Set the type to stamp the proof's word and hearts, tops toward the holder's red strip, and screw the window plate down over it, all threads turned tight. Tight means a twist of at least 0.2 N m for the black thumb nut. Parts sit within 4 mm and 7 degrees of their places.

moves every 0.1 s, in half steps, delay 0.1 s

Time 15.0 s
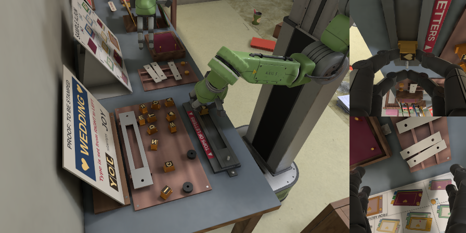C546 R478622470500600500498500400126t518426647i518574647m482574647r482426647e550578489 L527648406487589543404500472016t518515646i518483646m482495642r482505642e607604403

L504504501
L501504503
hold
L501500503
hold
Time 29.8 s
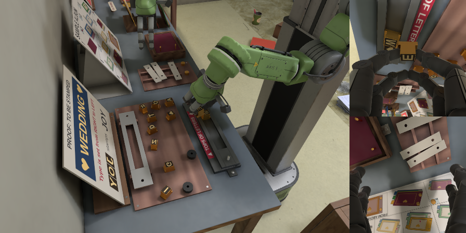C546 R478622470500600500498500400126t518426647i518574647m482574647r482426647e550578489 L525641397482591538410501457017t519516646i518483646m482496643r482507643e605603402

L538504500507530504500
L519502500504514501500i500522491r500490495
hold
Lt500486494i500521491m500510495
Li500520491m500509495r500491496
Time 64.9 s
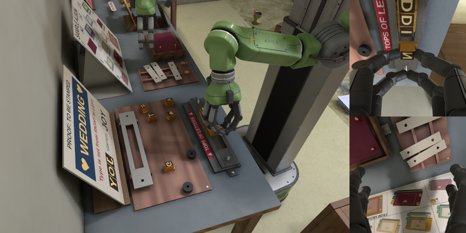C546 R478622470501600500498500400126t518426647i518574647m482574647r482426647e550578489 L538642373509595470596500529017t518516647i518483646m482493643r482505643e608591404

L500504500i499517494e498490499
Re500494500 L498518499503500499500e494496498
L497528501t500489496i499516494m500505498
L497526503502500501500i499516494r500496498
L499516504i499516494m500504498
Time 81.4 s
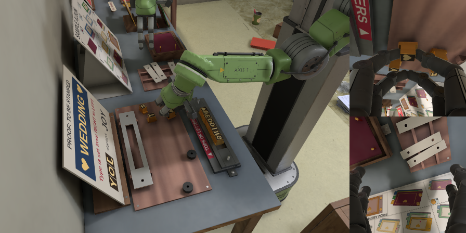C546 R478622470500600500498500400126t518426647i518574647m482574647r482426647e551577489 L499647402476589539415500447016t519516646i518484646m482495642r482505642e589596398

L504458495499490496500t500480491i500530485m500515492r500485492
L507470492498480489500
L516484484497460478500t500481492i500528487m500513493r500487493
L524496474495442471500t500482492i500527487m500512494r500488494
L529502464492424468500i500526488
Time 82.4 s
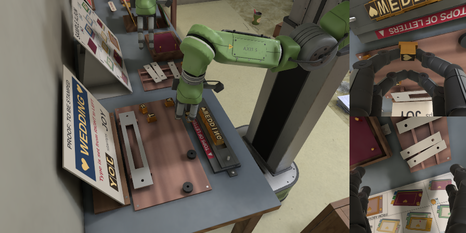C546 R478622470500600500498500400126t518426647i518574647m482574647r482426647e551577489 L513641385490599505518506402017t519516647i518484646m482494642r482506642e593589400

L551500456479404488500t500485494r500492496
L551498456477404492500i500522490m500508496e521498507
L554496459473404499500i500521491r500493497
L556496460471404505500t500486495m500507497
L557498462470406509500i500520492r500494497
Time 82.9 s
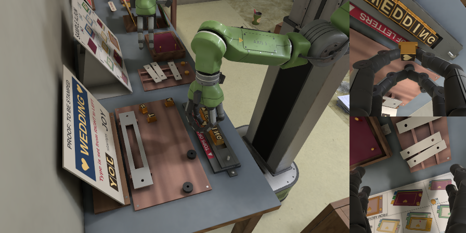C546 R478622470500600500498500400126t518426647i518574647m482574647r482426647e551577489 L527641372502598478588488454017t519516647i518484647m482494643r482506643e601588402

L556498466468408512500m500506497
L551500473469418517500t500487495i500519493m500505498r500495498
L546502478471430518500t500488495i500517493m500504498r500497498
L532502486478450514500t500490496i500516494m500502499r500498499
L520502492487470508500i501515494m500501499r500499499
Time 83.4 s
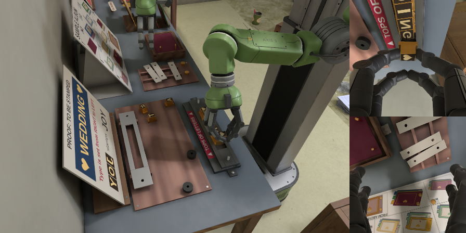C546 R478622470500600500498500400126t518426647i518574647m482574647r482426647e551577489 L540641365512590458597498523017t519516647i518483647m482494643r482507643e608587404

L510502497494486504500
Li501516494m500503499r500497499
Lt499488496i501518493m500504499r500496499
L502498501t499488495i501519492m500505498r500495498
L502500501i501518493
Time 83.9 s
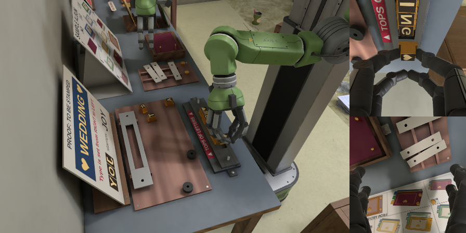C546 R478622470500600500498500400126t518426647i518574647m482574647r482426647e551577489 L541642364513589456596501529017t518517647i518484647m482494643r482507643e609588404

L497514501501502498500t500489496i501516494m500503499r500497499
L496526501503504499500m500502499r500498499
L495526502t500490496
L498520506i500515494m500502499
L498514506r500498499
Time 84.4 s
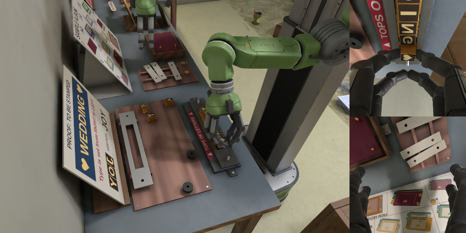C546 R478622470500600500498500400126t518426647i518574647m482574647r482426647e551577489 L539647365513589457596499528017t518517647i518483647m482494643r482507643e608589404

L501510503
L504506501i500516494
L506504502t500488495i500517493m500504498r500496498
L504502501i500518493m500505498r500495498
L502504501t500488495
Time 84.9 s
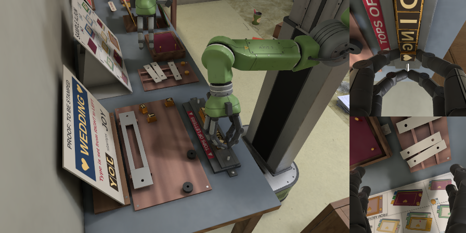C546 R478622470500600500498500400126t518426647i518574647m482574647r482426647e551577489 L540649365513589457596500528017t518516647i518484647m482494643r482507643e608589404

Lt500487495i500520492m500506497r500494497
hold
hold
L502502501t500493498i500510497m500503499r500497499
L502504501t500501500i500501500m500500501r500500501
Li500499500m500499500r500501500
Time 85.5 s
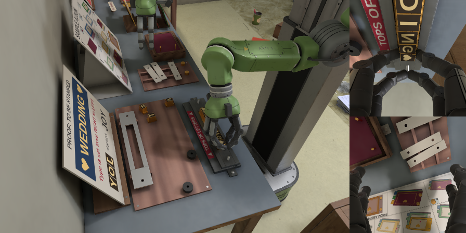C546 R478622470500600500498500400126t518426647i518574647m482574647r482426647e551577489 L540650365513589457596500528019t518518647i518483647m482493644r482507643e608590404

L502502501t500501500i500498500m500498500r500502500
Lt500502500i500498500m500498500r500502500
L502500501t500503500i500497500m500497500r500503500
L502486501t500509500i500491500m500488502r500512502
L500472500t500515499i500484500m500480503r500519503
L489462501502500501500t500516500i500482500m500476503r500523503
L475464500506500502500t500511500i500488500m500481502r500519502
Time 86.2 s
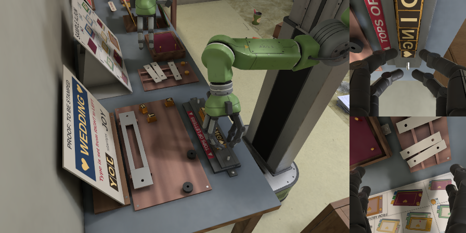C546 R478622470500600500498500400126t518426647i518574647m482574647r482426647e551577489 L539646365513590457596500528044t518530647i518471647m482478646r482522645e607588404

L447472501509500503500t500505500
L421484503515498505500
L399490504519498506500m500497500
L387494502523500508500
L383496502525500508500
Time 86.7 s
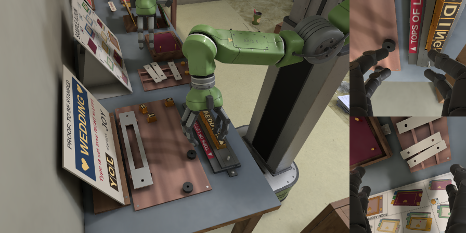C546 R478622470500600500498500400126t518426647i518574647m482574647r482426647e551577489 L519641366509595469596500528060t518538647i518462647m482463647r482537647e586584399

L382498504525500508500
L384502505525500508500
L387508504524500510500
L396516502522500510500
L411520501518500508500
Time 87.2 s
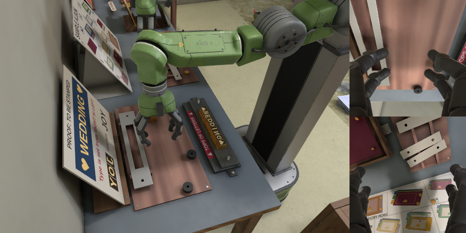C546 R478622470500600500498500400126t518426647i518574647m482574647r482426647e551577489 L487643367504600491596499529060t518538647i518462647m482462647r482537647e557573390

L438518502513500506500
Re496498499 L463512502508500507500e464488488
L485506501
hold
hold
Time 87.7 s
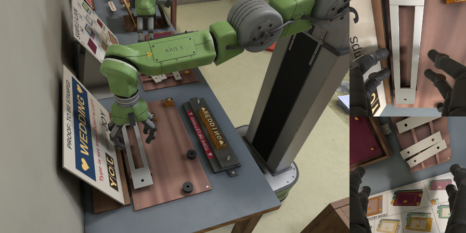C546 R478622470500600500498500400126t518426647i518574647m482574647r482426647e551577489 L474646367500600500596500529060t518538647i518462647m482462647r482537647e548569387

L504502501500500500500
hold
hold
L501512498e491484497
L499522496
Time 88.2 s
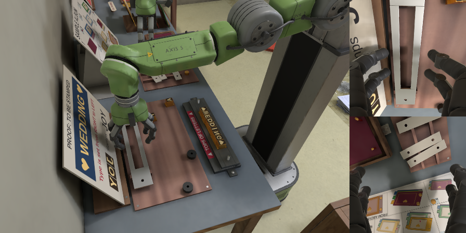C546 R478622470501600500498500400126t518426647i518574647m482574647r482426647e551577489 L474647367500600500596500529060t518538647i518462647m482462647r482537647e547568387

L501526496
L503526499
L502518501
L502510501
hold
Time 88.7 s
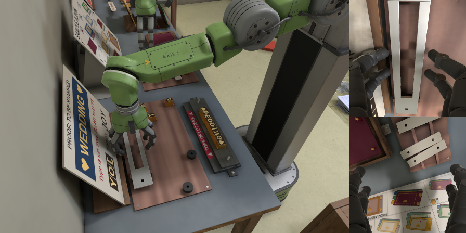C546 R478622470500600500498500400126t518426647i518574647m482574647r482426647e551577489 L474653367500600500596500529060t518538647i518462647m482462647r482537647e545567386

hold
hold
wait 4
Lt500495500i500505500m500505500r500495500
hold
Lt500495500i500505500m500505500r500495500
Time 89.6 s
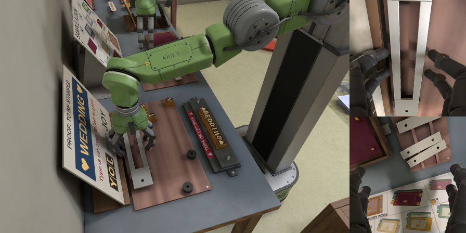C546 R478622470500600500498500400126t518426647i518574647m482574647r482426647e551577489 L474654367500600500596500529056t518536647i518464647m482464647r482535647e545567386

Lt500496499i500506499m500506499r500494499
Lt500485496i500521494m500521494r500479494
Lt500482495i500525492m500526492r500474492
L504492501t500485496i500522494m500522494r500477494
L504482501t500487497i500518496m500518495r500481495
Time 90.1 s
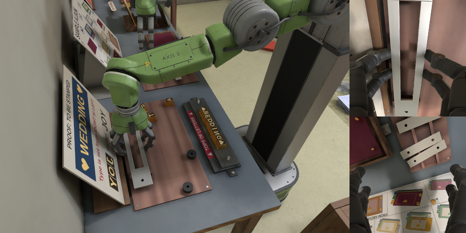C546 R478622470500600500498500400126t518426647i518574647m482574647r482426647e551577489 L474654367500600500596500529032t518525645i518477644m482477644r482523645e545567386

L504474499t500509503i500487504m500486504r500514504
L502466501t500514504i500481506m500479506r500521506
L506470502i500484504m500484504r500517504
Lm500494501r500507501
hold
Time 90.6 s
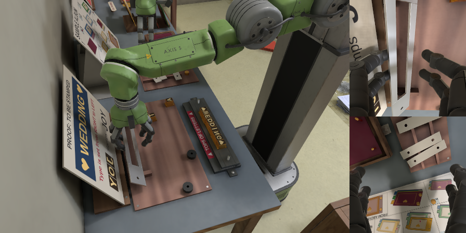C546 R478622470500600500498500400126t518426647i518574647m482574647r482426647e551577489 L474648367500600500596500529043t518530646i518471647m482470647r482530647e547566387

hold
L502504501
L504510501
L504514501
L504516499
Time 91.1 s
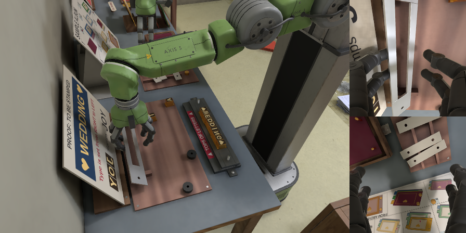C546 R478622470500600500498500400126t518426647i518574647m482574647r482426647e551577489 L474649367500600500596500529047t518531647i518469647m482469647r482531647e547567387

L503514499
L502514501
L502510501
L504508501
hold
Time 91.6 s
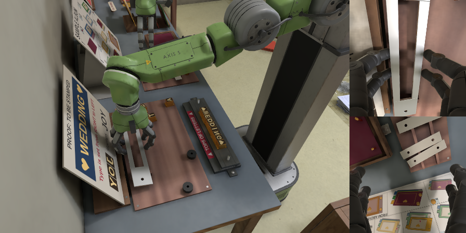C546 R478622470500600500498500400126t518426647i518574647m482574647r482426647e551577489 L474653367500600500596500529047t518531647i518469647m482469647r482531647e545567386

hold
hold
hold
Lt500505500i500494500m500494500r500505500
L502498501t500506500r500506500
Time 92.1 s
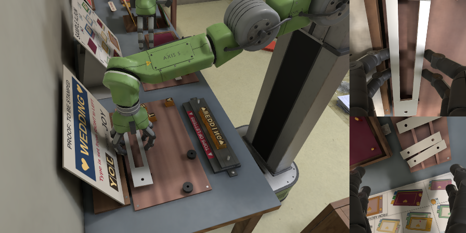C546 R478622470500600500498500400126t518426647i518574647m482574647r482426647e551577489 L474654367500600500596500529049t518532647i518468647m482468647r482532647e546567386

hold
L503498499
hold
L502498501i500499500m500499500r500501500
hold
hold
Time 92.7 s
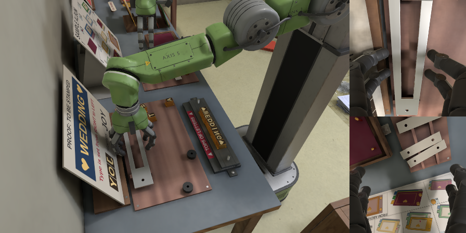C546 R478622470500600500498500400126t518426647i518574647m482574647r482426647e551577489 L474654367500600500596500529059t518537647i518463647m482463647r482537647e545567386

L506500500t500497500i500503500m500503500r500497500
Lt500495500i500505500m500505500r500495500
Li500505500m500505500r500495500
Lt500499500i500502500m500502500r500498500
Lt500490498i500514497m500514497r500486497
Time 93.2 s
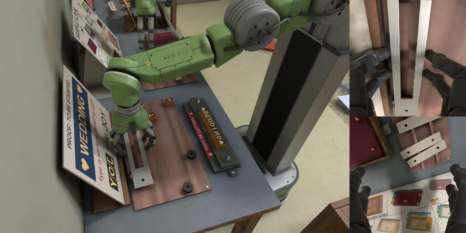C546 R478622470500600500498500400126t518426647i518574647m482574647r482426647e551577489 L474654367500600500596500529050t518533647i518467647m482467647r482533647e545567386

L504496501t500480494i500528491m500528491r500472491
L504490501t500474491i500536486m500536486r500464486
L504480501t500479494i500529490m500529490r500471490
L504472501t500484496i500524493m500524493r500476493
L504466501t500488497i500517496m500516496r500484496
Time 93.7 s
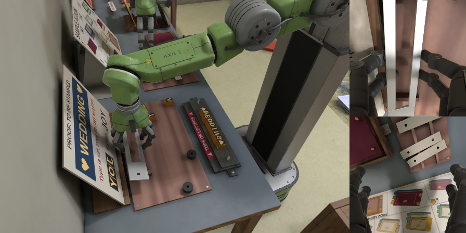C546 R478622470500600500498500400126t518426647i518574647m482574647r482426647e551577489 L474651367500600500596500529008t518514642i518491639m482491640r482509639e547567387

L512470502t500517505i500477507m500476507r500523507
L523478506t501520505i500472508m500470508r500529508
L521488505t501516503i500478505r500523505
Lt500504501i500492501m500492501r500507501
Lt500498500i500501499m500502499r500498499
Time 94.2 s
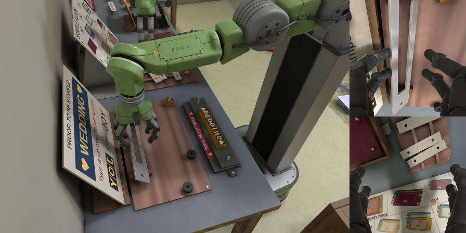C546 R478622470500600500498500400126t518426647i518574647m482574647r482426647e551577489 L477646368500600500596500529051t519533647i518466647m482464648r482534647e551568388

Li500503499m500505499
hold
Lr500499500
hold
hold
L498502499
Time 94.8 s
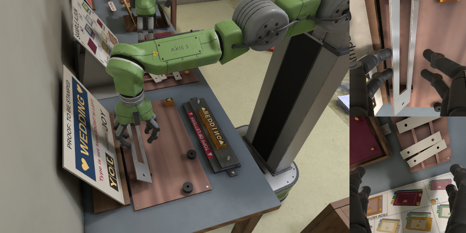C546 R478622470500600500498500400126t518426647i518574647m482574647r482426647e551577489 L477646368500600500596500529046t519531647i518469647m482468647r482531646e551568388

L494508498
L491514497
L491518497
L492518499
L496518501
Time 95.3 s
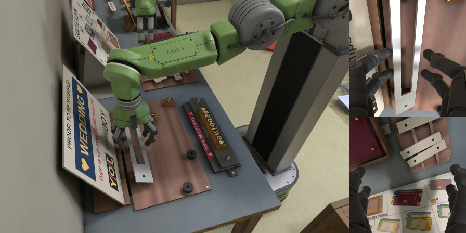C546 R478622470500600500498500400126t518426647i518574647m482574647r482426647e551577489 L475650367500600500596500529046t519531647i518469647m482469647r482531646e547567387

L500514500
L502510501
L503512499
hold
hold
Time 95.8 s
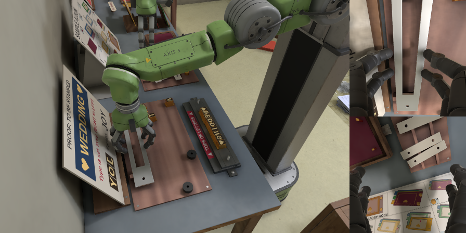C546 R479622470500600500498500400126t518426647i518574647m482574647r482426647e551577489 L474652367500600500596500529047t519531647i518469647m482469647r482531646e545566386

L500512500t500503500i500497500m500497500r500503501
L500514500t500508500i500494500m500493500r500507501e500510500
Lt499508500i500494500m500494500r500508501e504518501
L504512501r500507501
L500506500t500502500r500503500
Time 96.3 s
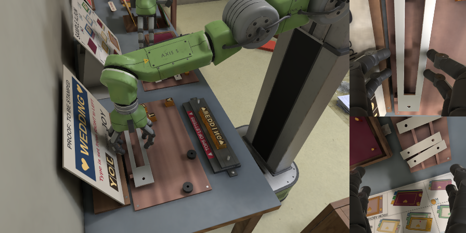C546 R478622470500600500498500400126t518426647i518574647m482574647r482426647e551577489 L474654367501600500596499529060t518539646i518464646m482463647r482538647e544568386

Lt500499500r500499500
Lt500498500
Lt500498500i500502500m500502500r500497500
Lt500492499i500511498m500511498r500489498
Lt500499500i500499500m500499500r500499500
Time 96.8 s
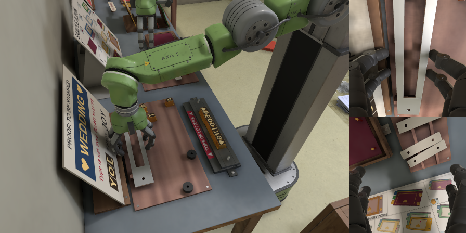C546 R478622470500600500498500400126t518426647i518574647m482574647r482426647e551577489 L473654367500600500596500529059t518538646i518464646m482464647r482538647e545568386

L506498502e496484499
L510498508i500494501e503490503
L512498508r500502500e507504504
hold
hold
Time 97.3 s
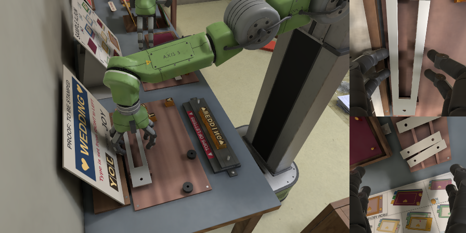C546 R478622470500600500498500400126t518426647i518574647m482574647r482426647e551576489 L475654368500600500596500529059t518537646i518463647m482462647r482537647e546568387

hold
hold
L500500500t500495500i500505500m500505500r500495500
L498500499
Lt500495500i500505500m500505500r500495500
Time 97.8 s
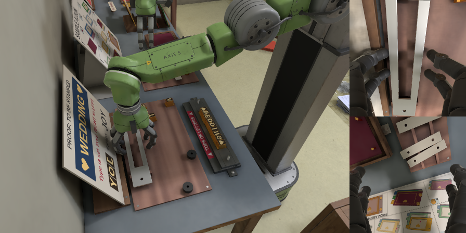C546 R478622470500600500498500400126t518426647i518574647m482574647r482426647e551576489 L474654368500600500596500529053t518534647i518466647m482465647r482535647e545567387

Lt500499500i500502500m500502500r500498500
Lt500490498i500514497m500514497r500486497
Lt500480494i500529491m500529491r500471491
Lt500473491i500537485m500537485r500463485
Lt500478493i500531489m500530489r500470489
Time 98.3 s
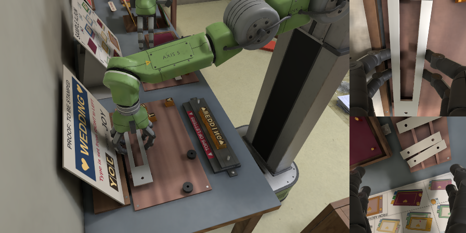C546 R478622470500600500498500400126t518426647i518574647m482574647r482426647e551576489 L474654368500600500596500529011t518515642i518489640m482488640r482511641e545567387

Lt500513505i500482507m500482507r500518506
Lt500523507i500468511m500471510r500528508
Li500470508m500471508r500527506
Lt500506500i500489501m500490501r500510501
Lt500499499i500500499m500501499r500499499
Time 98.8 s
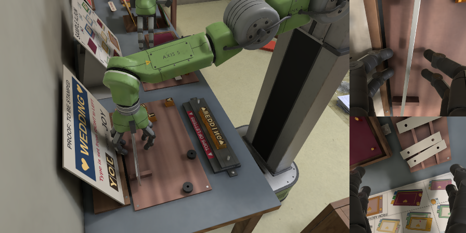C546 R478622470500600500498500400126t518426647i518574647m482574647r482426647e551576489 L474654368500600500596500529051t518533647i518466647m482465648r482535647e545567387

hold
Lr500497500
hold
Li500501500
hold
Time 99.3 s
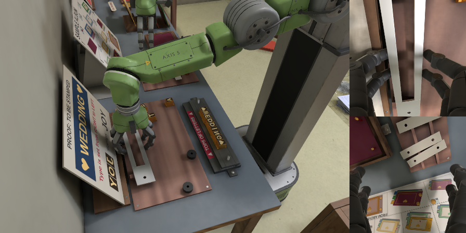C546 R478622470500600500498500400126t518426647i518574647m482574647r482426647e551576489 L474654368500600500596500529047t518531646i518468646m482469647r482531647e545567387

Lt500501500i500499500m500498500r500501500
L502496501500498500500t500506500i500494500m500494500r500507500
L500496500500494500500i500493500
L500496500500494500500i500493500r500505500
L502494501i500498500
hold
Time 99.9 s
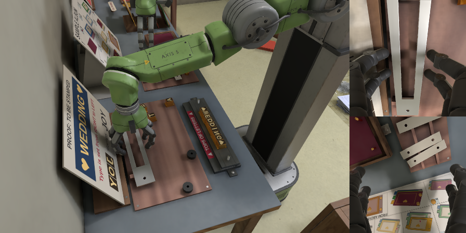C546 R478622470500600500498500400126t518426647i518574647m482574647r482426647e551576489 L473654368500600500595500532059t518537646i518462647m482464646r482537647e544566387

Li500501500
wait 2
Lt500496500i500504500m500504500r500496500
Lt500495500i500505500m500505500r500495500
Li500505500m500505500r500495500
Lt500499500i500501500m500501500r500499500
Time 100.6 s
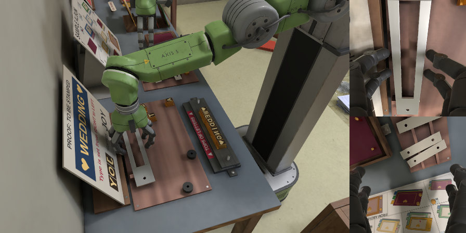C546 R478622470500600500498500400126t518426647i518574647m482574647r482426647e551576489 L473653368500600500595500532052t518533646i518466647m482467647r482534647e544566387

Lt500495499i500507499m500507499r500493499
Lt500490498i500513497m500514497r500486497
Lt500488498i500517496m500518496r500482496
hold
Lt500491498i500514497m500515497r500485497
Lt500492498i500512498m500512497r500488497
Lt500494499i500509499m500510498r500491498
Lt500495499i500508499m500508499r500492499
Lt500496499i500507499r500493499
Li500506499m500507499
L504492501
L504488501t500495499i500508498m500509498r500492498
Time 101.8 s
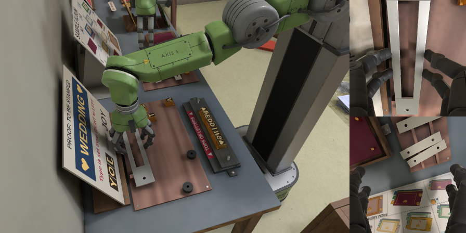C546 R478622470500600500498500400126t518426647i518574647m482574647r482426647e551576489 L473653368500600500595500532047t518531646i518468646m482469647r482531647e545566387

L502482501t500494499i500509498m500510498r500490498
L504482499
L504480499
L504482501
hold
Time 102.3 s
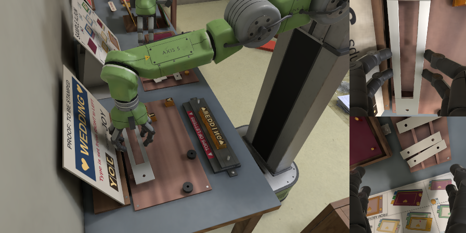C546 R478622470500600500498500400126t518426647i518574647m482574647r482426647e551576489 L473649368500600500595500532047t518531646i518469646m482469647r482531647e546565387

hold
L512496502i500508499m500509498r500491498
L521492505
L539488509
L556486515
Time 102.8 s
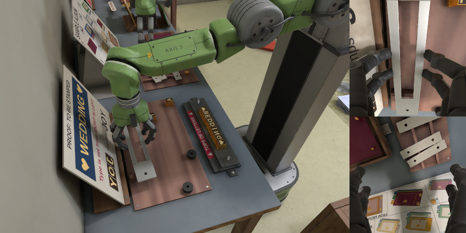C546 R478622470501600500498500400126t518426647i518574647m482574647r482426647e551576489 L476648368500600500595500532047t518531646i518468647m482469647r482531646e551568388

L572490518500502500500t500495499i500507499m500508499r500492499
L580492521r500493499
L581494521t500496499
L581498523501502498500m500507498
L580500521
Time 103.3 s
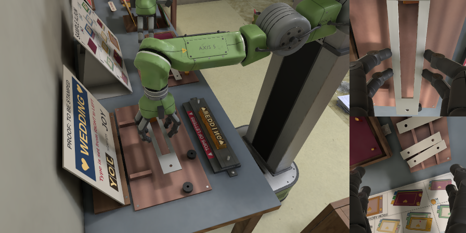C546 R478622470501600500498500400126t518426647i518574647m482574647r482426647e551576489 L496645374499600500595501531047t518531646i518468647m482469647r482532647e573576394

L580500521501502498500m500508498
L581500521t500494499i500508498m500509498r500491498e574518519
L581500523503502499500t500493499i500510498m500511498r500489498e576518519
L581500521
L580502521501502498500m500510498r500490498
